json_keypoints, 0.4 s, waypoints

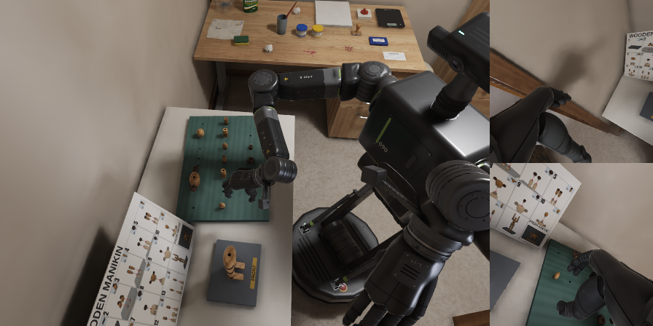R 489 -149 174, 4 -3 -100, 76 -65 5, 57, tips 15 10 124, 24 82 125, 7 82 125, -10 40 66, -21 39 59. L 434 265 527, 0 0 -100, -87 -50 0, 96, tips 15 12 123, 21 -106 124, 4 -106 125, -13 -107 122, -28 -104 102. Base. Camera 649 271 1050, -22 -51 -83, -91 41 -1
{"right": {"points": [484.0, -145.3, 293.8, 460.0, -124.2, 171.9, 518.3, -174.1, 176.0], "thumb": [15.4, 10.3, 124.4], "index": [23.8, 82.2, 125.4], "middle": [6.8, 82.3, 125.3], "ring": [-9.8, 40.1, 66.1], "little": [-21.3, 38.7, 59.4]}, "left": {"points": [434.4, 264.8, 646.7, 383.9, 235.8, 526.8, 484.4, 293.8, 526.6], "thumb": [15.0, 12.0, 123.1], "index": [21.1, -105.6, 124.2], "middle": [4.0, -106.2, 125.3], "ring": [-12.5, -106.9, 121.5], "little": [-28.1, -104.4, 102.2]}, "base": [0.0, 0.0, 0.000]}

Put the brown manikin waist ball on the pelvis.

{"right": {"points": [411.6, -260.9, 239.4, 392.3, -234.4, 117.8, 438.9, -295.4, 121.3], "thumb": [15.5, 10.4, 124.4], "index": [23.7, 82.8, 125.3], "middle": [6.8, 82.4, 125.3], "ring": [-9.8, 40.1, 66.2], "little": [-20.7, 38.8, 58.9]}, "left": {"points": [434.4, 264.0, 646.7, 383.9, 235.0, 526.8, 484.4, 293.1, 526.7]}, "base": [0.0, 0.1, 0.000]}
